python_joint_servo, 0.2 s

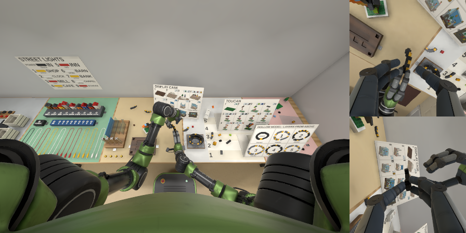R joints -54 -22 100 -47 -46 68, 432 -4 172, 98 17 1, -1 -2 100, 5, tips 0 -11 145, 12 11 147, -12 11 146. L joints -23 5 111 23 -85 146, 474 7 233, -2 1 -100, 47 -88 -2, 32, tips 0 25 146, 12 -24 147, -12 -24 146. Torso joints 769. Base. Head 0 59. Camera 100 -1 960, 51 0 -86, 0 -100 0
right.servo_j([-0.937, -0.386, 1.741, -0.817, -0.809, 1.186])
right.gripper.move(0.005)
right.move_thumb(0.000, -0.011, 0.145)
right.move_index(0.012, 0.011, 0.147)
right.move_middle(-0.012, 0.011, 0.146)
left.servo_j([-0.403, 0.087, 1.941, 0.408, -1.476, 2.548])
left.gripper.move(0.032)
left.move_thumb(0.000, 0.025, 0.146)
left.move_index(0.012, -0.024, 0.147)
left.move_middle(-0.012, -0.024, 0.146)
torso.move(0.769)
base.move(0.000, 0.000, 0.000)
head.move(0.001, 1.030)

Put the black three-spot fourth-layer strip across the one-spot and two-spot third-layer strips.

right.servo_j([-0.903, -0.401, 1.747, -0.767, -0.703, 1.217])
right.gripper.move(0.000)
right.move_thumb(0.000, -0.003, 0.142)
right.move_index(0.012, 0.003, 0.144)
right.move_middle(-0.012, 0.004, 0.143)
left.servo_j([-0.410, 0.084, 1.944, 0.381, -1.466, 2.582])
